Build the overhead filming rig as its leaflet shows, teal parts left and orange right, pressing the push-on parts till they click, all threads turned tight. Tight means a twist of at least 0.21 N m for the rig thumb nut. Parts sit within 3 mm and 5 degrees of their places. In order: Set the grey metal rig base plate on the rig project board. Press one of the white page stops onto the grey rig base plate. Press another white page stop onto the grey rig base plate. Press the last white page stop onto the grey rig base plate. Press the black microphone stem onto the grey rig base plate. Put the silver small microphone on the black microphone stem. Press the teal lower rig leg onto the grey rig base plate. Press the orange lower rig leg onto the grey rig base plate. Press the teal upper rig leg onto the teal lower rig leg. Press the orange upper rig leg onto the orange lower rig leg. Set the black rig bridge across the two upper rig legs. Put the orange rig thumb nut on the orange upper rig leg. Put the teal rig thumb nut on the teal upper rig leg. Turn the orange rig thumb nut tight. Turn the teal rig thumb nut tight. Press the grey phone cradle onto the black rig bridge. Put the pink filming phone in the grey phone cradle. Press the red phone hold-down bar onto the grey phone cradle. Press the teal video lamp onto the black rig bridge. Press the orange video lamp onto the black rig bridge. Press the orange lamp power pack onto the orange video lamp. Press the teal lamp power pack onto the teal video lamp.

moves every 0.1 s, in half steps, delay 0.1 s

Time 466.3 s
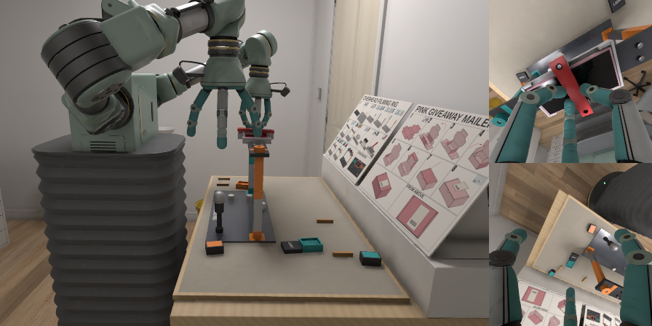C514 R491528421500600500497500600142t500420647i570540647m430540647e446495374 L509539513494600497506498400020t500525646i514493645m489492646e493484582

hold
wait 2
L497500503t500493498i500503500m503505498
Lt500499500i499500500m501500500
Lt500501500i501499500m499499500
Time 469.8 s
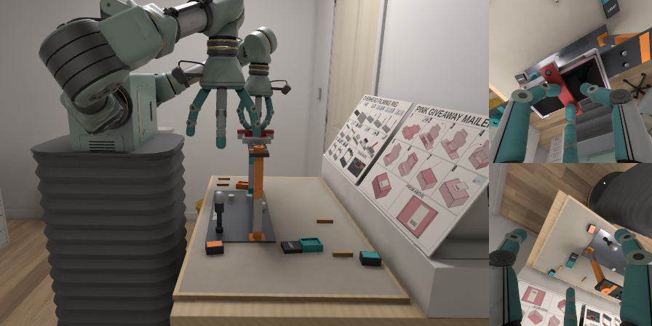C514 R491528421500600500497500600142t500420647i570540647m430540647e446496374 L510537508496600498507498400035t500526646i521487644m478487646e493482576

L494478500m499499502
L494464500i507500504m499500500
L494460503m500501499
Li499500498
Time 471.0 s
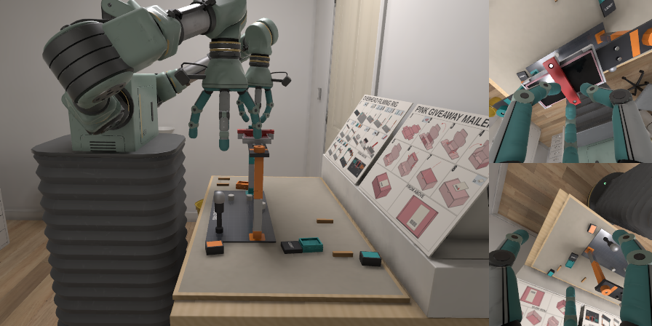C514 R492530421500600500494500600135t500425647i565538647m435538647e447496374 L509531509494600498506498400036t500526646i522487647m477487647e491478578

R568576547500438500500t500506500i491494500m509494500 L469494631
R577588552500430500500t500505500i490494500m510494500 L466494646501500496500
R579592553500428500500t500505500i490495500m510495500 L464492651
R581594553501426499500t500506500i490495500m510495500 L462492653
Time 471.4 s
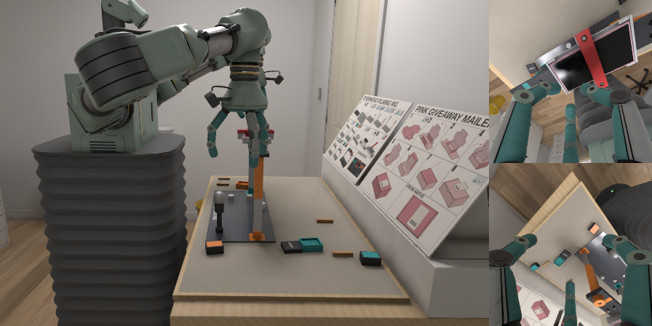C514 R503541427499600500464500593108t500436647i553530647m447530647e456499378 L505531528495600498506498400036t500526646i522487647m477487647e486478596

R581594553501426499500t500507500i490494500m510495500 L462492653503500497500
R581594553501426499500t500508500i490494500m510494500 L462492653
R581594553501426499500t500509500i490494500m510494500 L462492653
R581594553500426497500t500509500i491495500m509495500 L462494653501500499500
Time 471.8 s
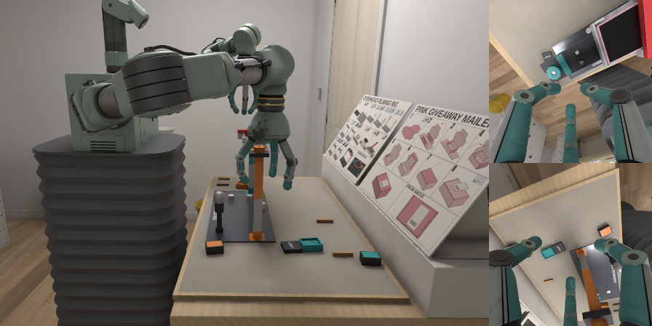C514 R517557436499600500429499570085t500444647i541524647m459524647e469504385 L500530553497600499506499400036t500526646i522487647m477487647e473480618

R581594553500424497500t500508500i495497500m504497500 L462494653503500497500
R583594552500424497500t500511500i497498500m503498500 L462494650
R581594550501426499500t500503499i495497499m505497499 L463492643503500497500
R580594549501428499500t500515497i479488493m521488493 L466492632
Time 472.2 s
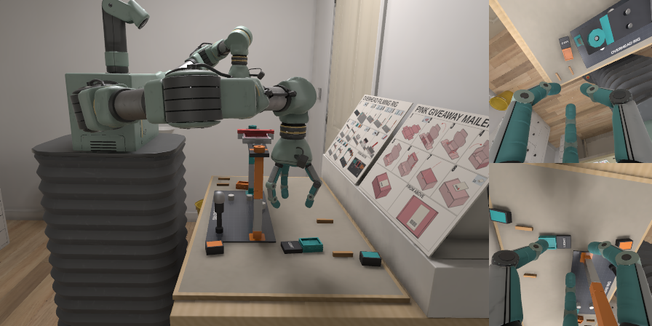C514 R531573445499600500406500534067t500455647i534519647m466520647e481510395 L494529578499600499506499400036t500526646i522487647m477487647e455484635

R571590544501436499500t500505500i499500500m501500500 L473494606
R559582536500446497500t500515497i488493496m512493496 L479496576
R539564522499464499500t500498501i510506503m490506503 L488496543
R522546512500478497500
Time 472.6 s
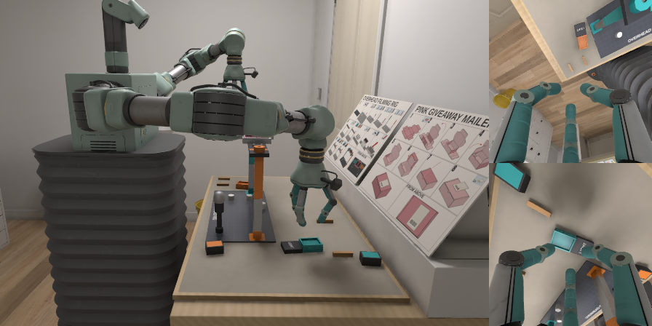C514 R543588452499600500400499497045t500466646i524514645m475514645e490518407 L490528598500600499506499400036t500526646i522487647m477487647e441489644

R507524504501490499500
Ri505503501
Ri502501500
R497498500
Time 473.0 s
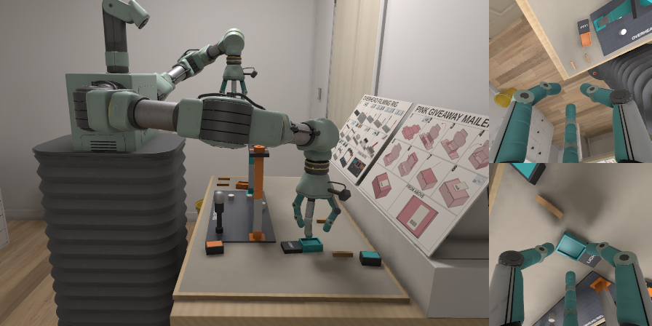C514 R546594454500600500401500487057t500463646i531518647m468518647e492521410 L490528600499600500506500400036t500526646i522487647m477487647e439490645

hold
hold
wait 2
L497496494
hold
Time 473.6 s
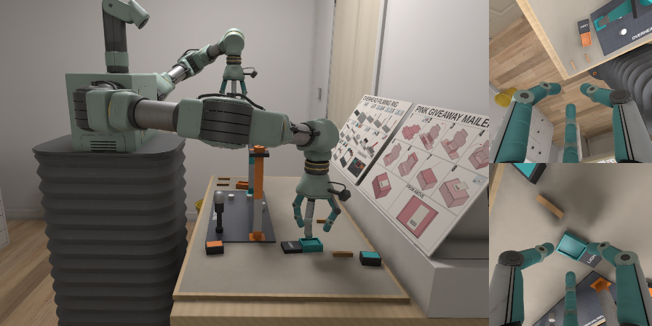C514 R546594454500600500401500487058t500463646i532519647m468519647e492521410 L490528600499600500506500400036t500526646i522487647m477487647e440490645

hold
L498498496
hold
hold
hold
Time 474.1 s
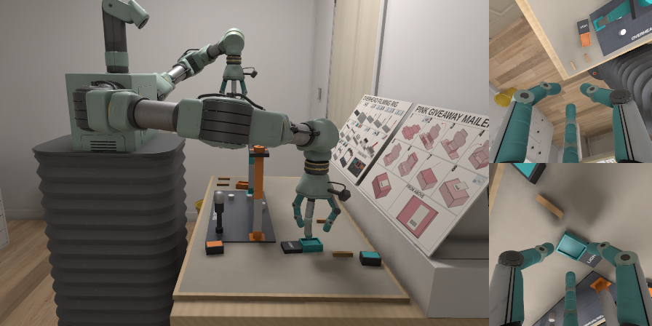C514 R546594454500600500401500487058t500463646i532519647m468519647e492521410 L490528600499600500506500400036t500526646i522487647m477487647e440490645

R499502499
R499510499
R497520497
R498530496
R498536496
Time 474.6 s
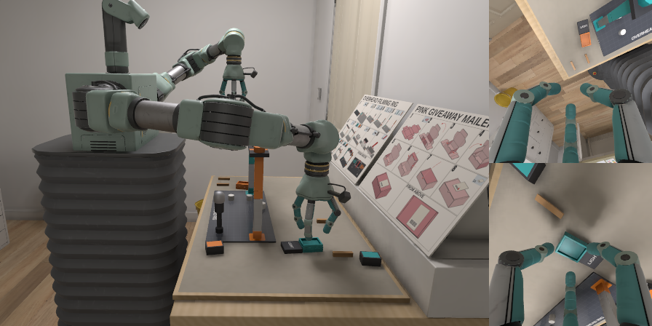C514 R546596454500600500401500487058t500463646i532519647m468519647e492522411 L490528600499600500506500400036t500526646i522487647m477487647e440490645

R500536497
R499530499
R497522500
hold
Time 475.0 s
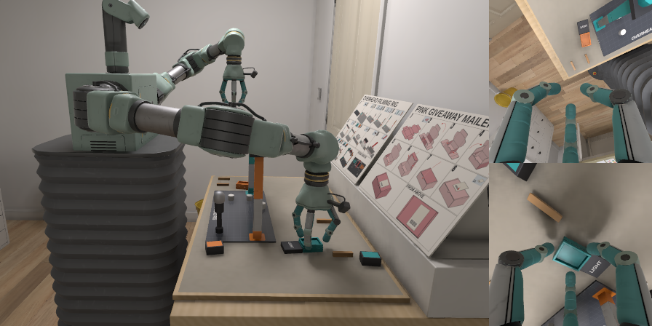C514 R547602454500600500401500487058t500463646i532519647m468519647e492526411 L490528600499600500506500400036t500526646i522487647m477487647e440490645

R496504499
R497500497
hold
hold
hold
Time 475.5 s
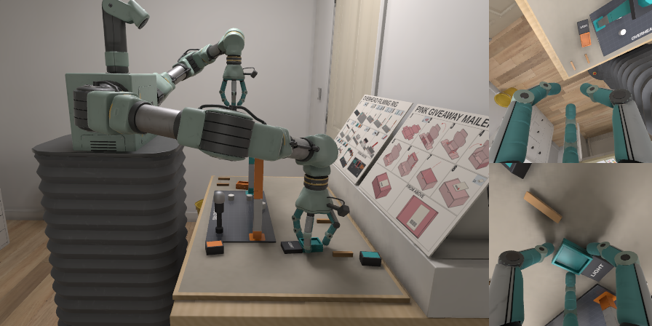C514 R547604454500600500401500487058t500463646i532519647m468519647e492527411 L490528600499600500506500400036t500526646i522487647m477487647e440490645

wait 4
Rt500505500i496497500m504497500
hold
Rt500505500i496497500m505497500
Rt500505500i495498500m505498500
Rt500505500i495498500m505498500
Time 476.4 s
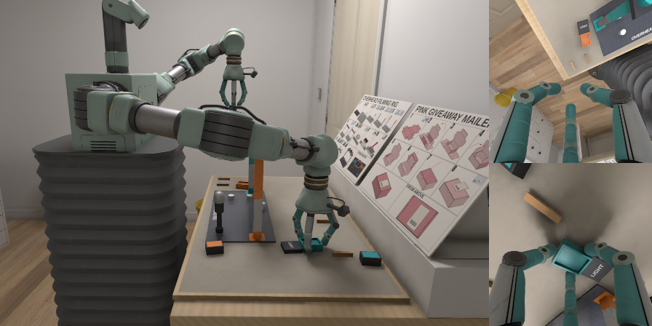C514 R547604454500600500401500487050t500467646i529516647m471516647e492527411 L490528600499600500506500400036t500526646i522487647m477487647e440490645

Rt500501500i499500500m501500500
R497498497t500505498i492495497m508495497
Rt500510496i485491493m516491493
Rt500515494i480488490m521488490
Ri481490492m520489491
Rm519490492
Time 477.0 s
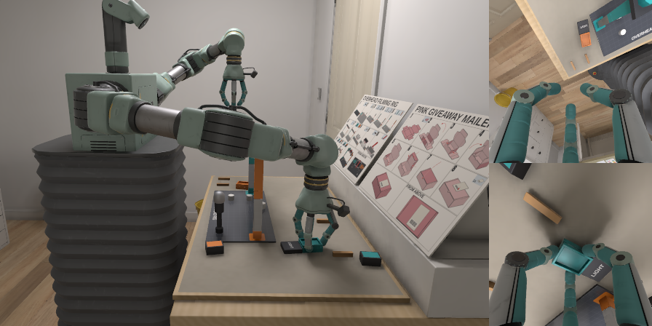C514 R547604454500600500401500487042t500471646i526514646m474514646e492527411 L490528600499600500506500400036t500526646i522487647m477487647e440490645

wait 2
R499488499
R499476499
R499450499
R496424499
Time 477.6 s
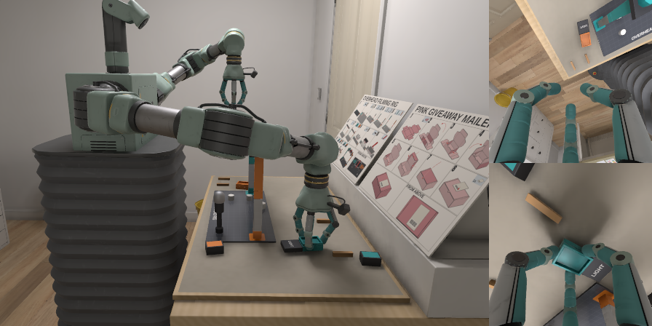C514 R547602454500600500401500487042t500472645i526514646m475514646e492526411 L490528600499600500506500400036t500526646i522487647m477487647e440490645

R499392499
R497370497500502500500i481492493m519491492
R497354500
R496346499500504500500
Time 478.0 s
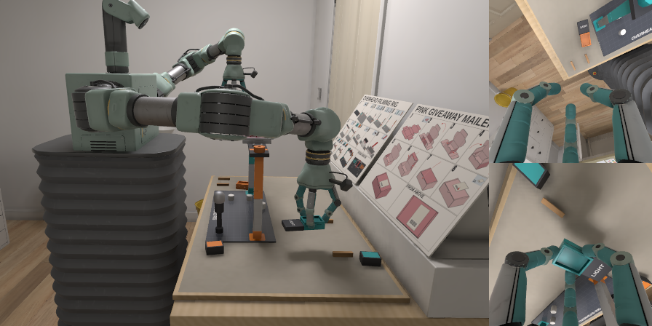C514 R547585454500600500401500488042t500472645i526514646m475514646e492517410 L490528600499600500506500400036t500526646i522487647m477487647e440490645

R497342500
R497340500
R499340499500502500500
R496342499501504501500
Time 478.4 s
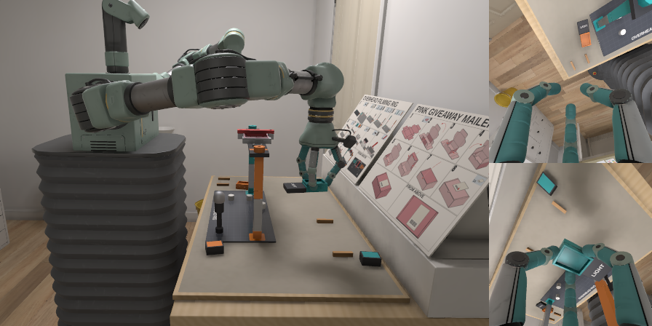C514 R547560454500600500401500489042t500472645i526514646m475514646e490502410 L490528600499600500506500400036t500526646i522487647m477487647e440490645

R494346503
R491354510
R482378535500502500500t500512496i480492492
R470410562
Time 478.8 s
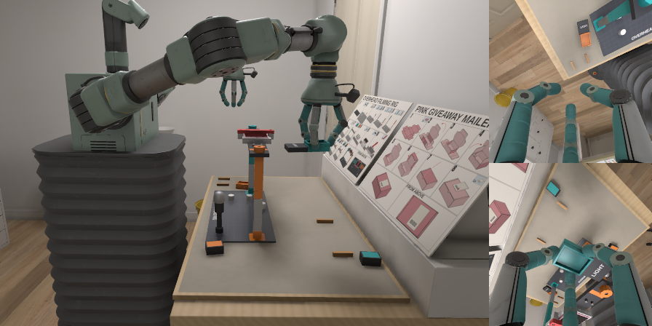C514 R546535455500600501400500491042t500472645i526514646m475514646e488487415 L490528600499600500506500400036t500526646i522487647m477487647e440490645

R456446595500504500500
R445472618
R440490633500504500500
R436496640
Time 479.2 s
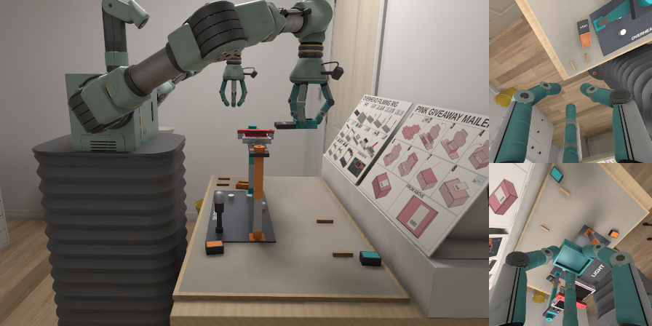C514 R540526470500600501400500493042t500472645i526515646m475514646e487480422 L490528600499600500506500400036t500526646i522487647m477487647e440490645

R435498641
R435498641501504501500
R435498641m520492492
R435500641
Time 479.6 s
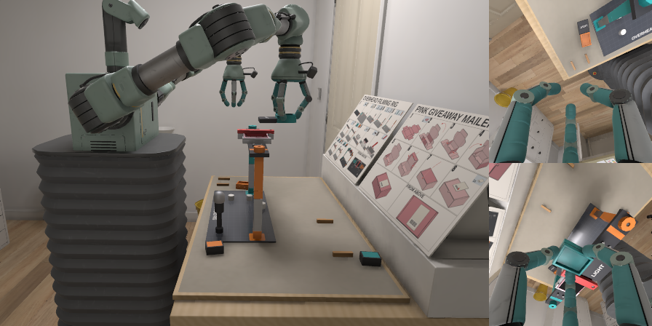C514 R530526494500600500400500494042t500472645i526515646m475514646e491479433 L490528600499600500506500400036t500526646i522487647m477487647e440490645

R435504641501502499500
R436512640501504499500
R436520637
R437526633
